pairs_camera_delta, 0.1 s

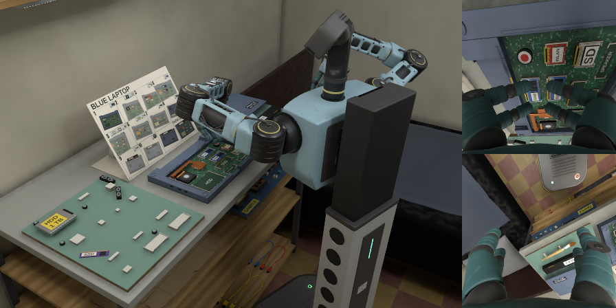R 366 -233 1679, 0 85 53, -89 24 -38, 112, tips 19 -66 131, 19 66 131, -19 66 131, -19 -66 131. L -63 -41 1702, -12 92 38, 80 32 -51, 17, tips 18 17 109, 19 -16 109, -19 -16 109, -19 16 109. Base. Camera 1740, 0 -85 -53

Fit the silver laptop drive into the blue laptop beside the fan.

R: position x=+0 y=+0 z=+1 rotation rx=-0.1 ry=+0.0 rz=+0.0 ring ring_x=+0 ring_y=+0 ring_z=+0 | L: position x=+0 y=+0 z=+1 rotation rx=-0.1 ry=+0.0 rz=+0.0 grip=+1 thumb thumb_x=+0 thumb_y=+0 thumb_z=+0 index index_x=+0 index_y=+1 index_z=+0 middle middle_x=+0 middle_y=+0 middle_z=+0 ring ring_x=+0 ring_y=+0 ring_z=+0 | base forward=-21 left=+48 turn_left=-3.9
